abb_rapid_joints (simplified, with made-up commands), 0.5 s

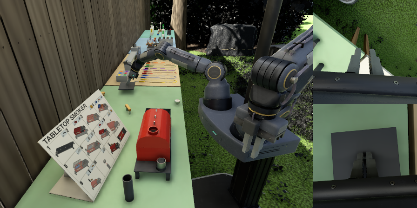R joints 37 63 -52 44 68 54 109, 514 -721 72, 49 -11 -87, -22 -98 0, 5. L joints 17 -12 -7 114 -21 71 2, 272 387 298, 0 0 -100, -34 94 0, 16. Torso joints 575. Base. Camera 618 729 675, -20 -85 -48, -97 23 -1
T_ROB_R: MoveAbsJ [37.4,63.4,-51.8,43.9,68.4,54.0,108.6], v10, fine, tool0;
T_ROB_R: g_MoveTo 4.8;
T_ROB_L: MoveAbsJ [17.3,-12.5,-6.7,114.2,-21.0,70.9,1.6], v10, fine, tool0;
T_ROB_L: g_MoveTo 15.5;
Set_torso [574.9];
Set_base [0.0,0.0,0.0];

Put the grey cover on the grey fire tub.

T_ROB_R: MoveAbsJ [37.0,62.7,-51.9,44.4,68.2,54.3,108.7], v20, fine, tool0;
T_ROB_R: g_MoveTo 0.0;
Set_base [0.0,-0.1,0.0];
